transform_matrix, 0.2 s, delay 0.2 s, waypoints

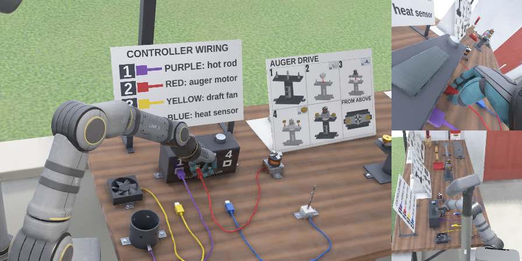R 453 372 53, -2 20 -98, 99 14 1, 13, tips 12 25 105, 18 50 106, 3 52 105. Base. Camera 166 -710 976, 19 80 -57, 98 -15 11
matrix: -0.139 0.990 -0.022 0.453 0.970 0.140 0.200 0.372 0.201 0.007 -0.979 0.053; gripper: 0.013; thumb: 0.012 0.025 0.105; index: 0.018 0.050 0.106; middle: 0.003 0.052 0.105
base: 0.000 0.000 0.000

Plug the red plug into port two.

matrix: -0.114 0.993 -0.015 0.451 0.971 0.114 0.209 0.378 0.209 0.009 -0.978 0.053; gripper: 0.000; thumb: 0.019 0.063 0.084; index: 0.016 0.025 0.093; middle: 0.004 0.039 0.099
base: 0.000 0.001 0.000
